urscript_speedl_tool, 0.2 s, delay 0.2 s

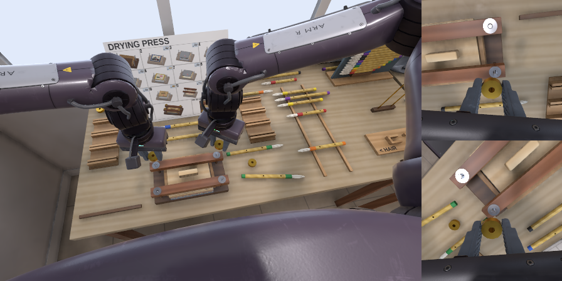R 28 529 303, 0 100 0, -90 0 44, 29. L -164 530 264, 0 100 1, -100 0 1, 28. Base. Head -12 59. Camera 1456, 0 86 51, 100 0 0

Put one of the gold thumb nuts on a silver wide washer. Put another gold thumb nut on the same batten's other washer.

speedl(in_tool([-0.002, -0.005, 0.000, 0.00, 0.00, 0.00]), a=5) # right
rq_move(255) # right
speedl(in_tool([0.000, -0.005, -0.001, 0.00, 0.00, 0.00]), a=5) # left
rq_move(254) # left
set_base([0.000, -0.001, 0.00])
set_head([0.00, 0.00])
